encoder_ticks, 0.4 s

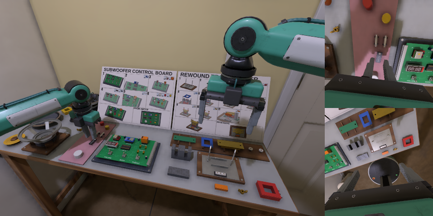R joints 116 17 -87 95 116 -98 80, 501 9 246, 0 0 -100, 0 -100 0, 110. L joints 75 83 -68 107 90 -97 28, 485 519 51, 0 0 -100, 8 -100 0, 25. Torso joints 464. Base. Camera 138 37 480, 80 33 -50, 38 -92 0
3372,2245,1054,3129,3369,935,2960,110,2902,2991,1275,3263,3073,940,2368,25,464,0,0,2048

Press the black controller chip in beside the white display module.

3372,2245,1054,3129,3369,935,2960,110,2893,2992,1271,3263,3069,953,2366,25,464,0,0,2048
